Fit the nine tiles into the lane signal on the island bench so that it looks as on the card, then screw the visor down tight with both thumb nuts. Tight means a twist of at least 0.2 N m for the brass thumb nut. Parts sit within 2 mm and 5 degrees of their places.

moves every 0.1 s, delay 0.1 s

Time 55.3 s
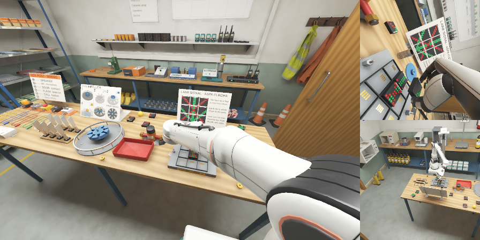C536 R530633371554584502516488598032t522529677i521601678m509564589r486561580l469559572e540535255

R511521485498505499500
R505517494
R501510499
hold
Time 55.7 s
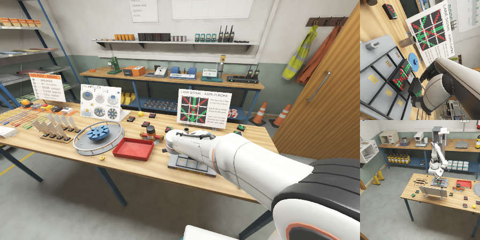C536 R535641364554584497523489597032t522529677i521601678m509564589r486561580l469559572e540535256

hold
hold
hold
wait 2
R501506499499499501500
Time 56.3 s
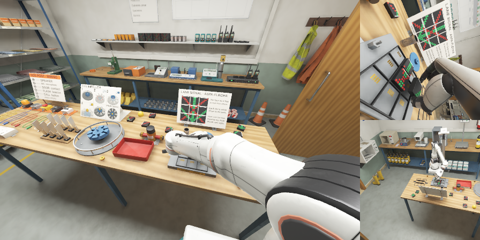C536 R535643364555584496524489597032t522529677i521601678m509564589r486561580l469559572e539535257

R501513499498498501500
R502513499
R501507499
R502503498
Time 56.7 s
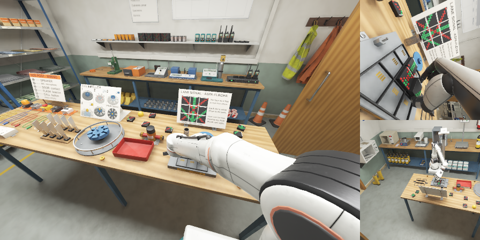C536 R535647364554584495522492597032t522529677i521601678m509564589r486561580l469559572e538536258

R503501497500500500500
R502501498497500498500
R500503500494500496500
R499505501493500495500
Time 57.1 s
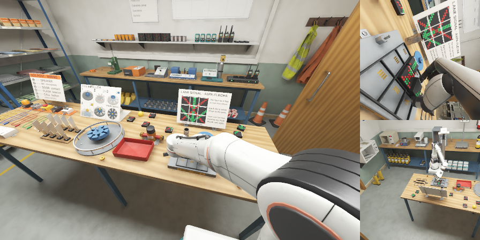C536 R536648364556583493522494597032t522530676i521602678m509564589r486561580l469559572e538536259

R499505501493500496500
R500504501
R501503500
hold
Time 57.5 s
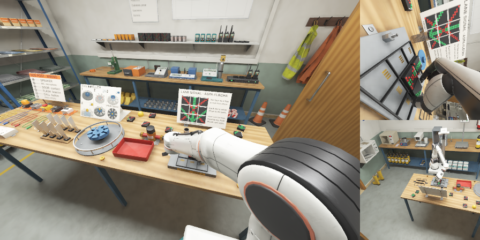C536 R535650364560579487521500598032t521530676i521602677m509564589r486561580l469559572e535537265

hold
Rt500507499i501493499
Rt501500500i500499500
R501499499t500499500i500501500
Rt500499500i500502500
Rt500498500i500502500
Rt500497500i500502500
Rt500495500i500505500m500498506r500499502l501498504
R501499500m500497510r500497509l500498504
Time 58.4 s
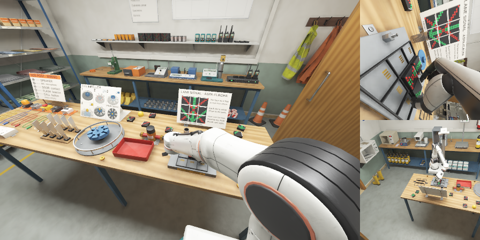C536 R535650364560579487521500598036t521527676i521605678m509564589r486561580l469559572e535537265

Rm500498512l501497508
Rm500500509r500499504l500499505
Ri501501500m500501506r500500503l500500504
R501499499m500500504r500500503l500500502
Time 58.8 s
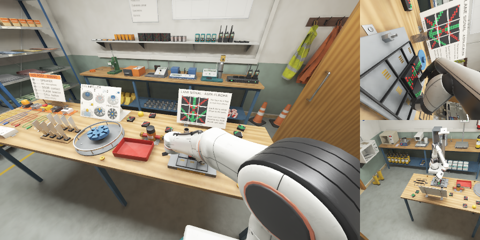C536 R535650364559579487521500598041t522523676i521609678m509561601r486558588l469556580e535537265

R500494500l501500502
R498484501r500500503l501500502
R489479506500500501500t500496500i500504500r500500503l501500502
R476480514501500502500
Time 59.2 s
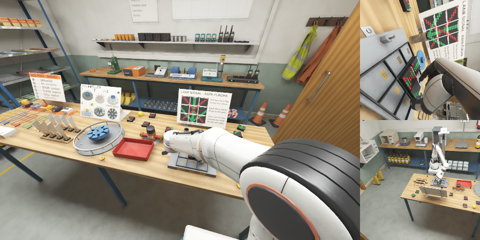C536 R535647364560579487521500598042t522523676i522610678m509561605r486558592l469556582e535537264

R464485522501500503500t500497500l500499501
R455491527501499504500l500499501
R452497531501499506500
R452499533502499507500
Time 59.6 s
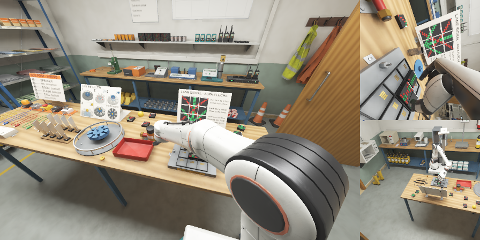C536 R520641374556582488521500598047t521519676i521614678m509561605r486557594l469556584e530539270

R455500537502499507500
R459500540502499507500
R463501545503498508500
R468501548503498508500
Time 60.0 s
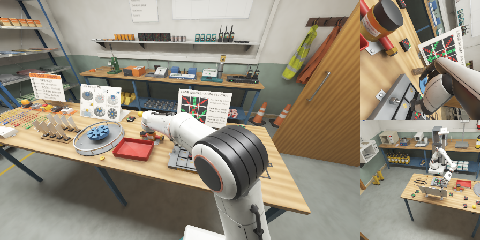C536 R499641390549587490520500598047t521519676i521614678m509561605r486557594l469555585e520546283

R474500551503499507500
R477500554503499507500
R480502553503498507500
R484504548503499506500
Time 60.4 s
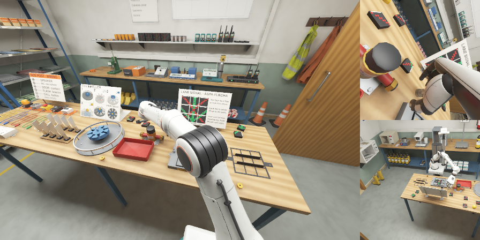C536 R486642412540591492519500598047t521519676i521614678m509561605r486557594l469555585e512559298

R487507541503499505500
R490511532503499504500
R494513522
R498513511
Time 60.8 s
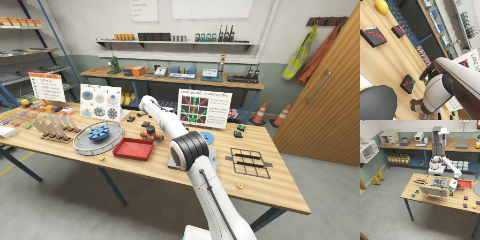C536 R479645430534594494518500598047t521519676i521614678m509561605r486557594l469555585e507576311

R500509503
hold
hold
hold
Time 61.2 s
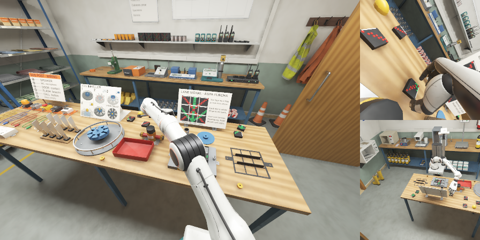C536 R478650433534594495518499598047t521519676i521614678m509561605r486557594l469555585e506580313

R501499499
R501500499
R501506500501499501500
R501512501502499501500t500504500i500497500
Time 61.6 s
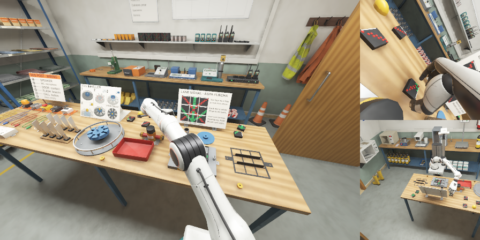C536 R478650434533594496517498598047t521519676i521614678m509561605r486557594l469555585e506579313

R502514501t500509500i500492500
R501511500501499500500t500513500i500488500
R501506499t500511500i500489500
R501502499t500501500i500499500
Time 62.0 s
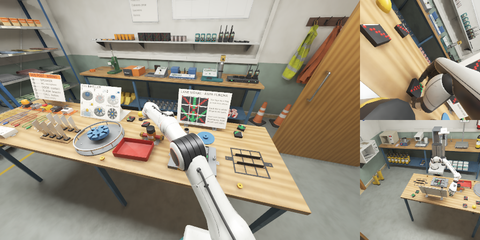C536 R478656434533594498516497599032t521529677i521604678m509561605r486557594l469555585e507579313

Rt501504499i501495499m500500498r500500498l501501498
Rt501510498i501490498m500499495r500500496l501501496
Rt501513498i501487498r500500496
Rt501512498m500500495r500500496l501501496
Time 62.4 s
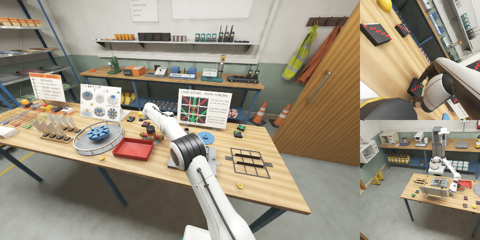C536 R478657435533594498516497599030t521530676i522603677m509561602r486557591l470556582e507579313

Rt501514498i501486498m500500495r500500496l501501497
Rt501515498r500500496l501501497
Rm500500496r500501496l500501497
Rm500500496r500501496l500501497
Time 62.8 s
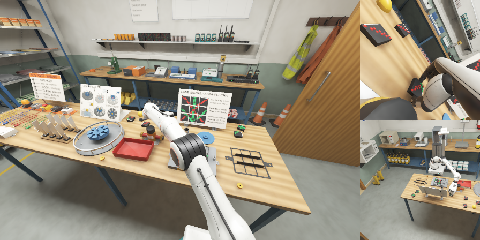C536 R478657435533594498516497599029t521531677i521603678m509561596r486557586l470557578e507579313

R501499498
Rt501514497i502485497m500501496r499501496l500501497
R500499498
hold
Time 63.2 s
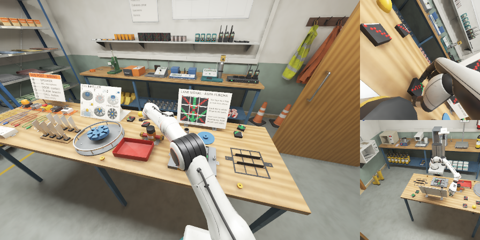C536 R478657434533594498516497599030t521531677i521603678m509562591r486559582l469559574e507579313

Rm500502498r500502498l500500499
hold
R501493499
R501483499
R502470497500498501500
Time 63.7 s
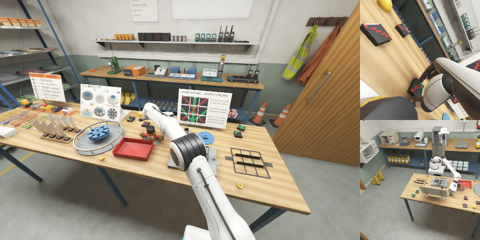C536 R478656434533594498516497599031t521531676i521602678m509564589r486560580l469559572e507579313

R505459492500496501500
R510455486500492500500
R514461478499489501500
R518470471499486501500
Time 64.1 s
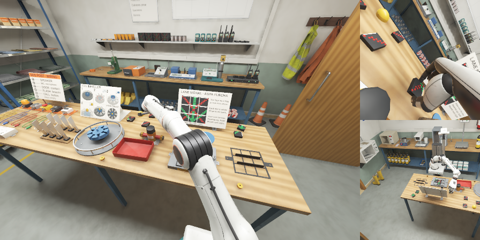C536 R480641432533594500509496600031t521531676i521602678m509564589r486560579l469559572e511569307

R522479467499484501500
R524485463498483501500
R527491458497481502500
R529495456497479502500
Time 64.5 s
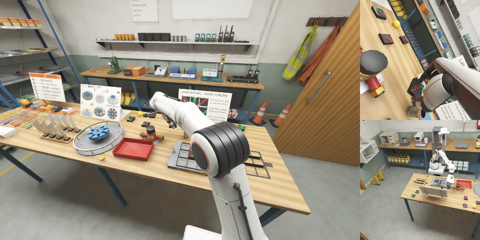C536 R488631418531595507485497599031t521531676i521602678m509564589r486560579l469559572e523549290

R528498457497478502500
R524500463497480501500
R521502469497484501500
R519502473497486501500
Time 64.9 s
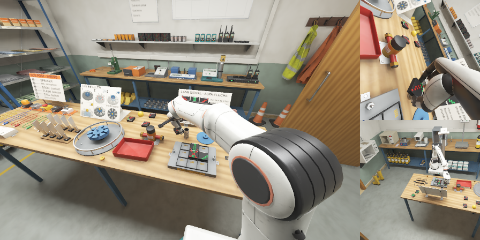C536 R499630401527595515454499589031t521531676i521602678m509564589r486560579l469559572e536539271

R517502475497487501500
R516502476497487501500
R516502477497487501500
R516502477497487501500
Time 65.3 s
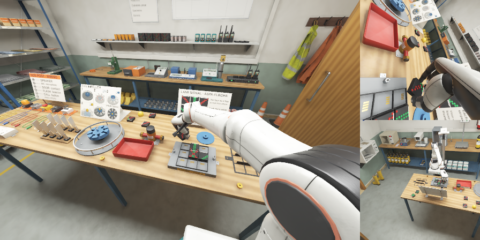C536 R506632390523596518436501577031t521531676i521602678m509564589r486560579l469559572e541536261

R516502476498487500500
R517502475498487500500
R519502473497486500500
R521503470497484500500
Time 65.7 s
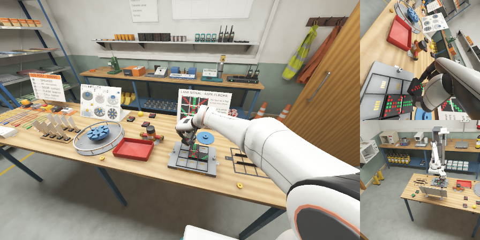C536 R513633379520596521422502563031t521531676i521602678m509564589r486560579l469559572e544535253

R522504466497483500500
R524506463497482500500
R527507460496482500500
R527509460496484499500
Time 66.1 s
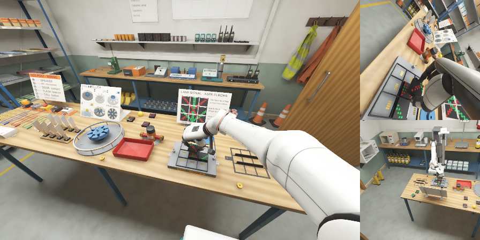C536 R522635365515596524409504541031t521531676i521602678m509564589r486560579l469559572e545535244

R523510466497487499500
R517512475497491499500
R510512486
R505511494497499500500
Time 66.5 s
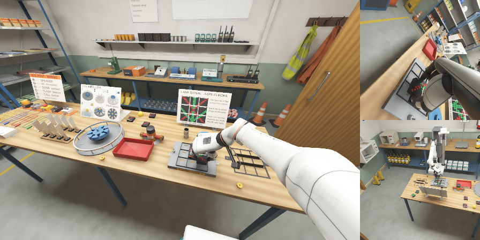C536 R532640350511596526403505522031t521531676i521602678m509564589r486560579l469559572e543535238

hold
R500501500498500499500
R500499500499500499500
hold
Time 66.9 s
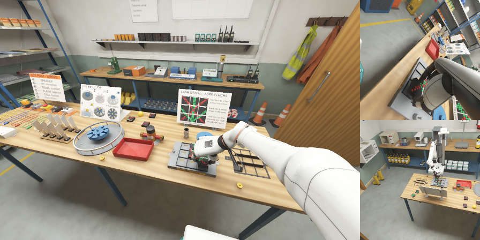C536 R533643348511597523402506521031t521531676i521602678m509564589r486560579l469559572e543535239

hold
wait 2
R500500500
hold
hold
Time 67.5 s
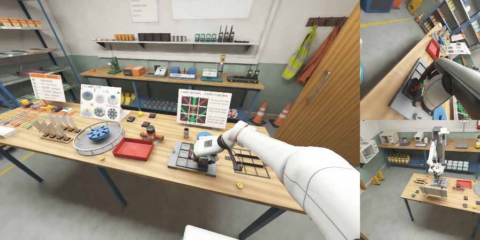C536 R533643349511597523402506521031t521531676i521602678m509564589r486560579l469559572e543535240

hold
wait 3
R500505501
R500510501501500501500
R501511501
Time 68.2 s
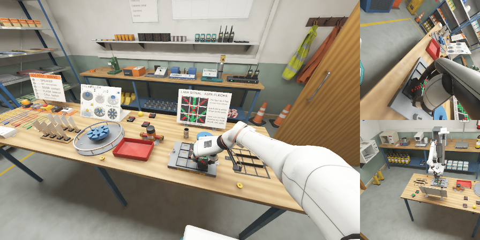C536 R532644349511597523402506521031t521531676i521602678m509564589r486560579l469559572e544535240

R501507500
R499504501
R498501502
R499501501503500502500
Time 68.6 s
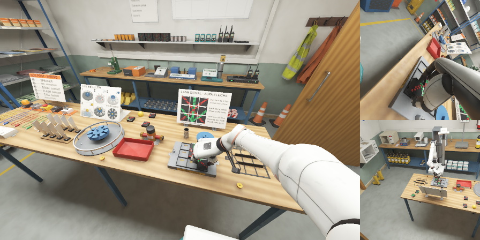C536 R532648350510597524402505521031t521531676i521602678m509564589r486560579l469559572e544535243

R501502498507500504500
R502504497508500504500
R502504497507500504500
R502504498
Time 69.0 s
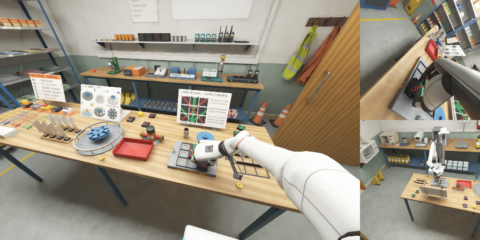C536 R532649350506595532402499521032t522529676i521601677m509564589r486560579l469559572e543535240

R502503499
hold
hold
hold
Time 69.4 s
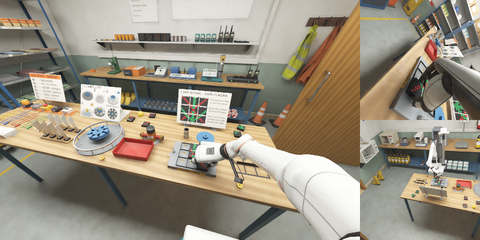C536 R533650349504594534402497521032t522530676i521601677m509564589r486560579l469559572e543535240

Rt500508499i501494499
Rt499500500i500499500
Rt500499500i500501500
Rt500498500i500501500
Rt500498500i500502500
Rt500497500i500502500
Rt500495500i500506500m500499506r500500504l501498504
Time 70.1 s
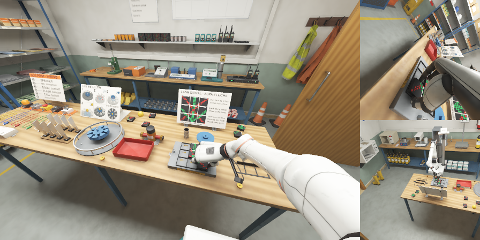C536 R533650349505594534402497521036t522527677i521604678m509564589r486560579l469559572e543535240

R500499499i500505500m500499508r500498505l500498504
Rm500499508r500496506l501498508
Rm500500509r500498508l501499506
Rm500500508r500500506
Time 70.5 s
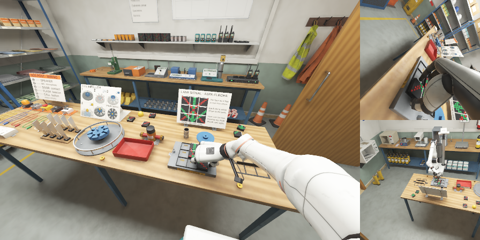C536 R533650349505594534402497521042t522523677i521610678m509562597r486557586l469556579e543535240

Rm500500506r500500506l500500502
R502494501l500500502
R506484502l500500502
R516479508500501500500t499497500i500504500m500500501r500500501
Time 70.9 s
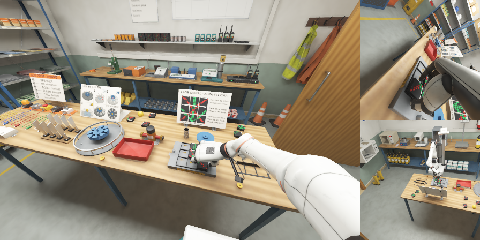C536 R533648350505594534402497521042t522522677i521610678m509562605r486557593l469556583e543535240

R531481517500502500500l501499501
R544488525501504500500l501499501
R553494530502505499500t500499500
R556498532502506499500
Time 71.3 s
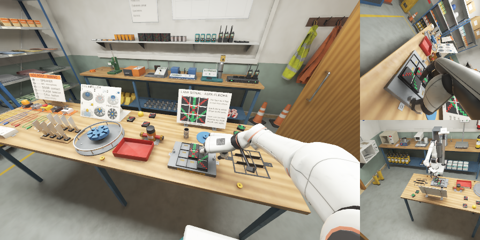C536 R548641358506593535403496525047t521520677i521613678m509562605r486557594l470555584e544535244

R556500533502507499500
R555501534503507498500
R554502536503507497500
R552502538504508497500
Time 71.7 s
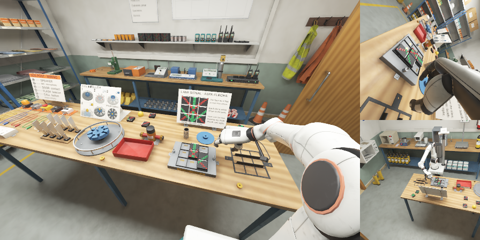C536 R572640373509592537406496534047t521520677i521613678m509562605r486557594l470555584e552536259

R549502540504508497500
R548502543504508497500
R545502546504508497500
R542501548504508497500
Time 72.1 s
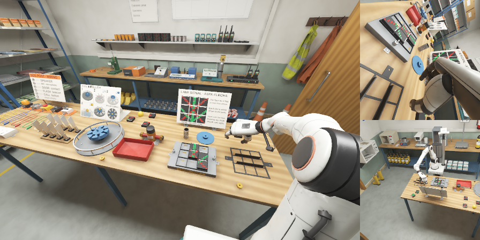C536 R594641391516591539410497544047t521520677i521613678m509562605r486557594l470555584e562541274

R540501551505508497500
R538502553505508497500
R536502553504507497500
R534503553504506497500
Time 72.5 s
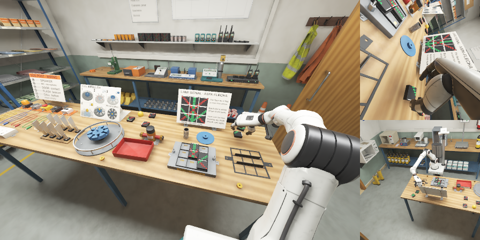C536 R611642413522589539416498553047t521520677i521613678m509562605r486557594l470555584e572551289

R532505550504505497500
R527508544504505497500
R522511535504504498500
R515513524504502498500
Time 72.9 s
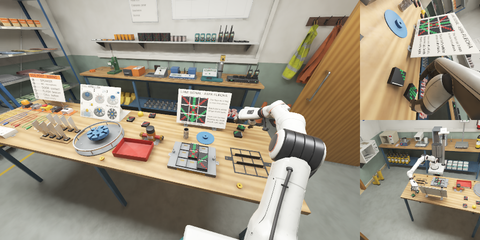C536 R625645433527588539420498559047t521520677i521613678m509562605r486557594l470555584e581568304

R508514512
R502510504
R500504501
hold
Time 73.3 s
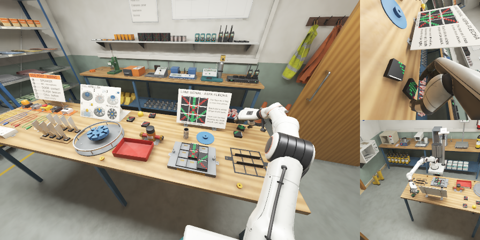C536 R628650438529586541420498560047t521520677i521613678m509562605r486557594l470555584e584575309

hold
hold
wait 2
R499499498
hold
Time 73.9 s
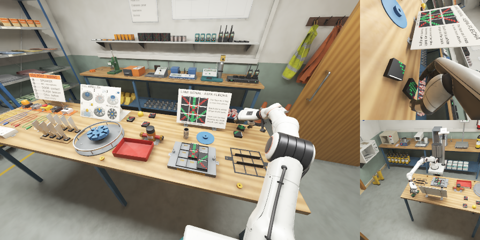C536 R628650438529586542420498560047t521520677i521613678m509562605r486557594l470555584e584575309

hold
hold
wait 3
R500505501
R500512502501500500500t500504500i500497500
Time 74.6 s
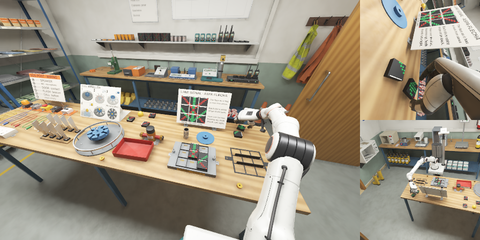C536 R628650438529586542420498560047t521520677i521613678m509562605r486557594l470555584e584575309

R499514501t500509500i500492500
R499511500t500513500i500488500
R499506500t500511500i500489500
R500503499t500502500i500498500m500500499
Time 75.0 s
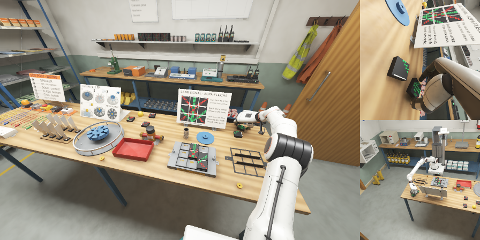C536 R628656439529586542420497560035t521528677i521606678m509562605r486557594l470555584e584577310

Rt501505499i501495499m500500497r500501497l500501498
Rt502511498i502489498m500499495r500500496l501500496
Rt502512498i502487498m500500495r500500496l501501496
Rt501514497i501485497m500500495r500500496l501501496
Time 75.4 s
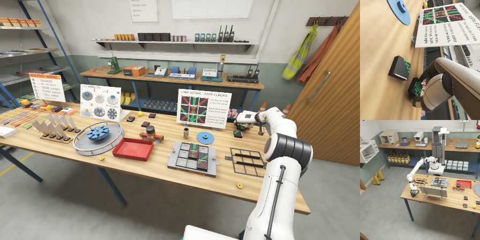C536 R628656439529586542420497560031t521531677i522604678m509562602r486557591l470556582e585577310

Rm500500496r500500496l501501496
Rm500500496r500500496
R499498499m500500496r499501496l500501497
R499489499t502514498m500500496r499501496l500501497
